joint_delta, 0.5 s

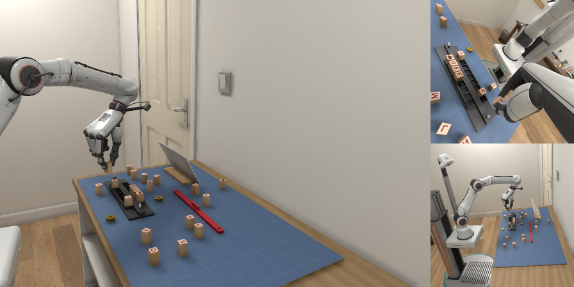R joints -37 32 72 -57 146 122, 467 290 103, 0 2 -100, -81 -58 -1, 4, tips 21 48 176, 23 84 178, 9 63 90, -14 60 80, -31 59 72. Torso joints 359. Base. Camera 344 -891 489, 41 87 -26, 91 -42 3

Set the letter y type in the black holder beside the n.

R466409645387242214496t502511496i502489497m500500500r500501500l501500500 B500500500
